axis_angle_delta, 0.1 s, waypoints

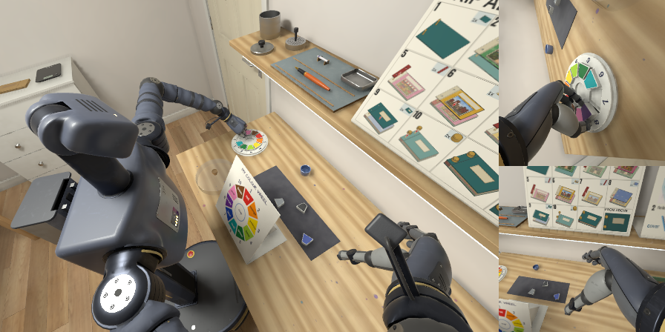R 527 -257 525, -8 57 -82, 99 15 0, 96, tips 15 -12 123, 21 106 124, 4 106 125, -13 107 122, -28 104 102. L 396 594 35, 35 37 -86, -50 85 16, 18, tips 15 -24 124, 16 -68 125, 7 -45 63, -10 -43 56, -22 -41 51. Camera 331 -354 915, 5 63 -78, 98 -20 -10

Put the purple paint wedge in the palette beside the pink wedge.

right position: -0.1 0.0 0.0; rotation: 0.92 0.34 0.17 0.4; thumb: 0.0 0.0 0.0
left position: 0.0 0.0 -0.4; rotation: -0.86 -0.51 0.02 9.5; gripper: 0.4; thumb: 0.1 -1.1 -0.2; index: 0.1 1.2 -0.3; middle: 0.0 0.0 0.0; ring: 0.0 0.0 0.0; little: 0.1 0.1 0.1
